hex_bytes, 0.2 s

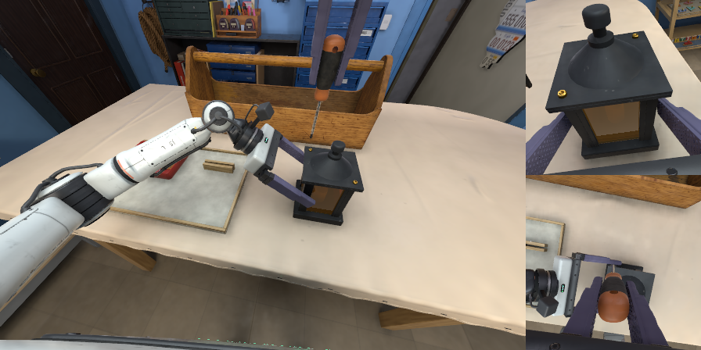R 113 103 344, 4 99 12, 99 -2 -17, 32. L 115 330 295, 80 57 -16, -20 0 -98, 122. Base. Camera 416, 0 72 69, 100 0 0

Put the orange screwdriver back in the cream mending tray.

80E7DC7E97F192179DFFA7FD8066DB8008008000C6800800800
